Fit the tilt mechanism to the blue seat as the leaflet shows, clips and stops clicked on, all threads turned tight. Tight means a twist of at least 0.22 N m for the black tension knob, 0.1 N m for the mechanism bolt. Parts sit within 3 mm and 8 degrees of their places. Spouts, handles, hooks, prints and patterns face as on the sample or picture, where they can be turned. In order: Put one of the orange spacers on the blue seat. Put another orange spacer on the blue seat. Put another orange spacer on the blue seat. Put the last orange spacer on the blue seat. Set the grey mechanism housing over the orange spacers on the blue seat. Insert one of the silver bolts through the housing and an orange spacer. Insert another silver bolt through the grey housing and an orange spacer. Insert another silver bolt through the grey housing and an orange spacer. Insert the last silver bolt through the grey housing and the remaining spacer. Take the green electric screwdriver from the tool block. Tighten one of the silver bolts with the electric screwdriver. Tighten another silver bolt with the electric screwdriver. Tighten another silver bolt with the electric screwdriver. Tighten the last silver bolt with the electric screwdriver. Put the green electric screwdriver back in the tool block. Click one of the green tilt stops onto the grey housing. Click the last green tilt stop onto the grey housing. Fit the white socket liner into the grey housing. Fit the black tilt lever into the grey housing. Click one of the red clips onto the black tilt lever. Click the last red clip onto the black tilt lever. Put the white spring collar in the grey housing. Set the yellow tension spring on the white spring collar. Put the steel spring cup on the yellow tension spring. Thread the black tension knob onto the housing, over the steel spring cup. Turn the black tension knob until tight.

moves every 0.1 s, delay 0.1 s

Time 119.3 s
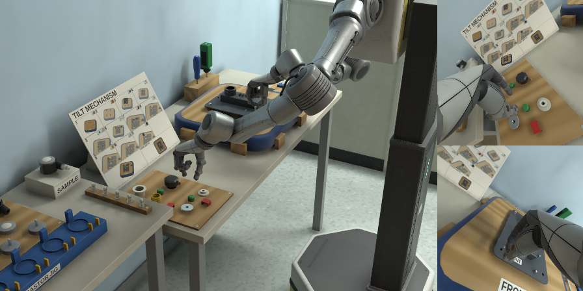C528 R532748790491600500413492548000t518542622i519561624m507548569r489545562e631720827 L475751673500600500588500452015t515471634i516428635m507453580r489457571e557655617

R502506501
hold
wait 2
R501499500
hold
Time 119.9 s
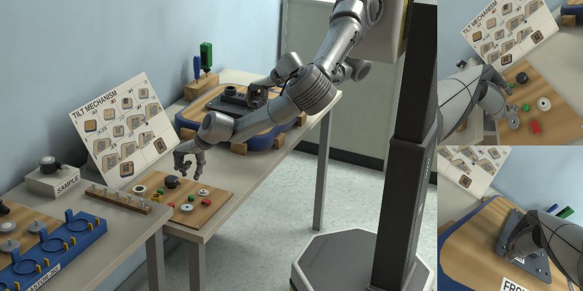C528 R532750790491600500413492548000t518542622i519561624m507548569r489545562e631720827 L475751673500600500588500452015t515471634i516428635m507453580r489457571e557655617

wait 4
R501500501
R501501501
R501502501
R501502500
R501502500
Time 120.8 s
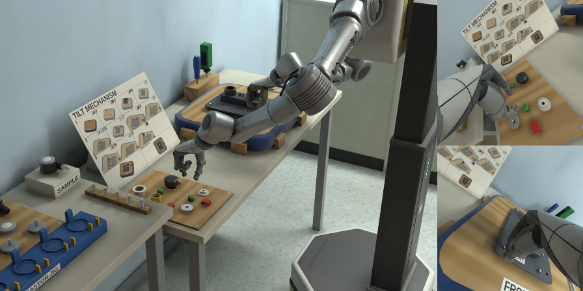C528 R532750790491600500413492548000t518542622i519561624m507548569r489545562e631720827 L475752673500600500588500452015t515471634i516428635m507453580r489457571e557655617

R502502500
R502502501
R501502501
hold
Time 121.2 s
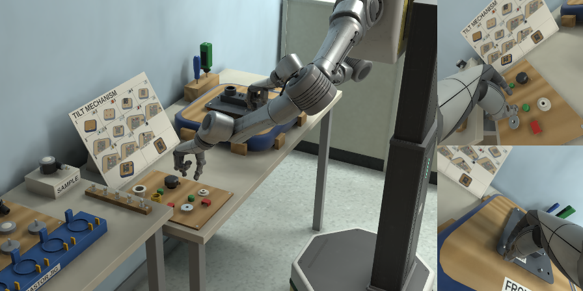C528 R532752790491600500413492548000t518542622i519561624m507548569r489545562e632720827 L475752673500600500588500452015t515471634i516428635m507453580r489457571e557655617

hold
hold
R502501500
R502502501
R501503501
